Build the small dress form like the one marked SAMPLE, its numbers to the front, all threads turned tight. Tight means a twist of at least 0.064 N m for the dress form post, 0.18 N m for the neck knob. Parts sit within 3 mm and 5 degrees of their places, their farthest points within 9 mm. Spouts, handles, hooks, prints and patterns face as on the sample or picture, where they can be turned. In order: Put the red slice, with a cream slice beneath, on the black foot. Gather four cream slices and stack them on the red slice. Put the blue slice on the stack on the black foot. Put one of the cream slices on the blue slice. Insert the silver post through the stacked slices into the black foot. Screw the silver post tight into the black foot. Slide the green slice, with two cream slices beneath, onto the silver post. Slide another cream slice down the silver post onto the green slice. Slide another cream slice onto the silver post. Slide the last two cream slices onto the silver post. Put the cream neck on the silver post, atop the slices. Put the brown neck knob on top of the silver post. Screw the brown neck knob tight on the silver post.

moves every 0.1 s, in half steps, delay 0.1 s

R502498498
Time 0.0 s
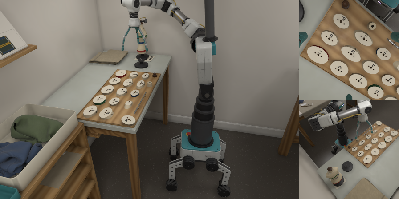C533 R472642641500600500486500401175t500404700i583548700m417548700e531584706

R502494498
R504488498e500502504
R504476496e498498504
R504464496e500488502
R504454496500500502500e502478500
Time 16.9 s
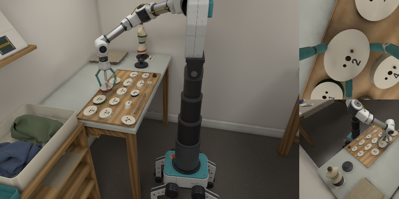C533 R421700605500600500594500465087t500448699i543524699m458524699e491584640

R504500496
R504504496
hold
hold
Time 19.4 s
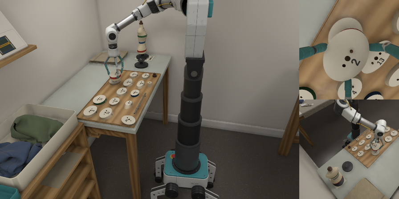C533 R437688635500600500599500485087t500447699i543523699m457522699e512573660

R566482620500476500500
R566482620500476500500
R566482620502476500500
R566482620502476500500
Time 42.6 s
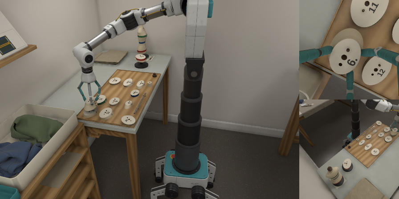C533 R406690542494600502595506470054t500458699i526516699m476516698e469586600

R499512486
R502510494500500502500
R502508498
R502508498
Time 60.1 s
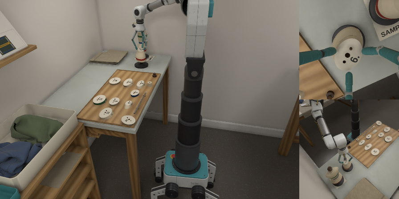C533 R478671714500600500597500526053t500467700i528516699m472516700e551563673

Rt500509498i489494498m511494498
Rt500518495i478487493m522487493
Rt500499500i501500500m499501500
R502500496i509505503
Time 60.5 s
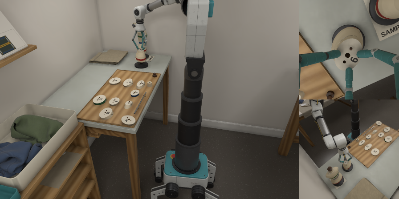C533 R478671714500600500597500526018t500482696i512507695m488507695e551563673

R502506496
R502514496t500498501m496502501
R502518496
R502516496
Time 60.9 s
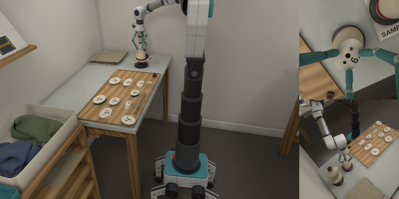C533 R478672714500600500597500526044t500471699i524514699m475515699e550563673

Ri501501500
Ri501501501
R502514498500500500500m499500502
Ri501501502
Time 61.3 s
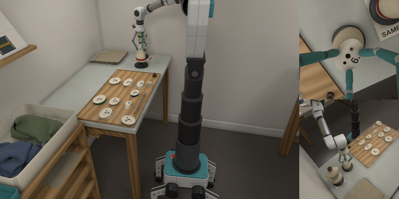C533 R478672714500600500597500526044t500471700i524514698m475515698e550564673

hold
R504510498i502501502
R504492498m499499502
R502470494500500500500t500497500i505503502m496501502
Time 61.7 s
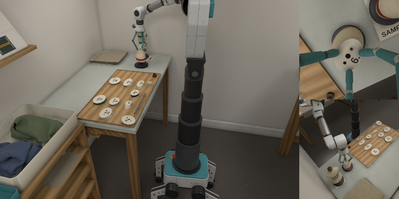C533 R478672714500600500597500525044t500471700i524514699m475514699e550563673

R501450480500502500500t500491499i511507501m490505501
R499438458500506502500t500486500i513508500m487508500
R499450420500510500500i509505499m490506499
R496470386500514500500i504502499m496503499
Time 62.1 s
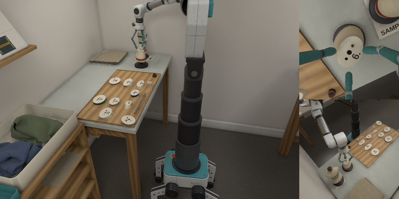C533 R477666710500600500597500524070t500459699i537521700m464520700e555561673

R493488364500516500500i500500499
R492498356500516500500
R492508354498516500500
R492516354498518500500
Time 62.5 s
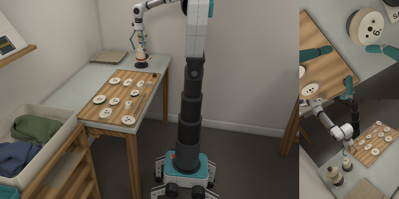C533 R476664689500600501599500515074t500457700i538522699m462522700e559560673

R492524356498518500500
R493530358498518500500
R493536360500518500500
R493542360500518500500e450510499
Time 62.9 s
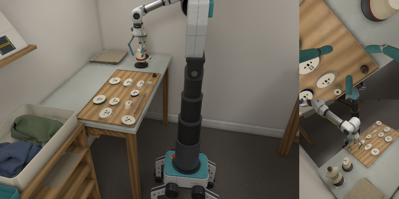C533 R475668666499600501600500505074t500457700i538522699m462522700e556561673

R493544360498516500500
R493542362498516500500
R495544362498516500500
R495544362500518500500
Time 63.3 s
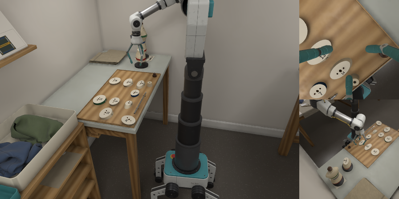C533 R473676644500600500600500496074t500457700i538522699m462522700e546563672

R493544360500518500500
R493544360500518500500
R493544362498516500500
R495544362498516500500e405538464
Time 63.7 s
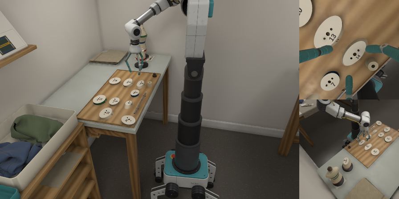C533 R472684622500600501599500486074t500457700i538522699m462522700e531569669

R495544362500516500500
R493544366500516500500
R495546388500514500500
R496546416500512500500
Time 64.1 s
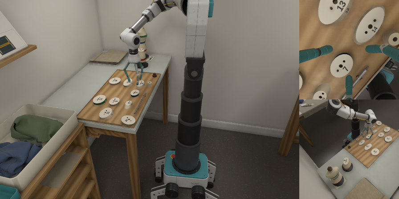C533 R470691600500600501597500477074t500457700i538522699m462522700e515577661

R501534450
hold
hold
R502500496
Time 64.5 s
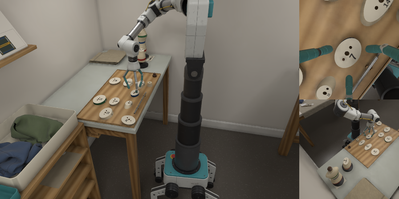C533 R470697592500600501596500473074t500457700i538522699m462522700e511581657

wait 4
R502498500
hold
hold
hold
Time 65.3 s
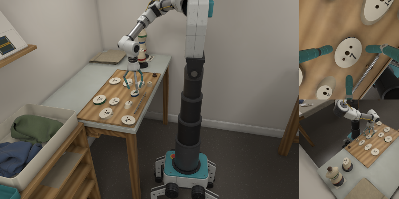C533 R470697592500600500596500473074t500457700i538522699m462522700e511581657

R502518498
R502536498
R502548498
R502544498
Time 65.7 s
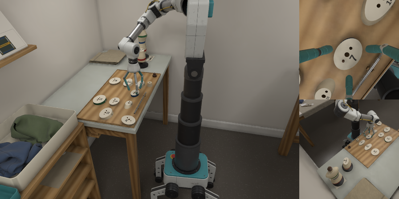C533 R470702592500600500596500473074t500457700i538522699m462522700e510583656

R502530498
hold
hold
Rt500503500i498499500m502499500
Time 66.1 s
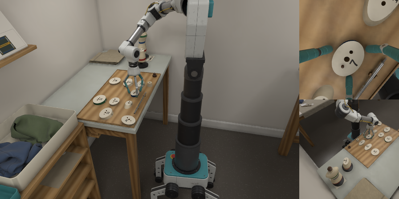C533 R470706592500600500596500473074t500457700i538522699m462522700e510585655

Rt500509500i493496500m507496500
Rt500512500i490494500m510494500
Rt500512500i490494500m511494500
Rt500502499i497498499m503498499
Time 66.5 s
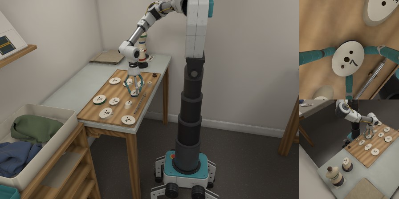C533 R470706592500600500596500473061t500464700i533519700m468519700e510585655

Rt500507498i490494498m509494498
Rt500513496i484490495m516489495
Rt500515497i483489496m517489496
Rm517489496
